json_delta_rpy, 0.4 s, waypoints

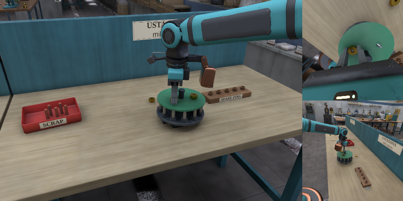R 600 -74 910, 0 0 -100, 52 -86 0, 26. Base. Camera 225 545 1294, 53 -70 -48, -79 -61 0

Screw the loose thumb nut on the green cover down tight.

{"arm": {"position": {"x": 0.0, "y": -0.3, "z": -0.2}, "rotation": {"roll": 0.0, "pitch": 0.1, "yaw": -1.0}, "grip": 0.38}, "base": {"forward": -0.1, "left": -0.1, "turn_left": 0.0}}
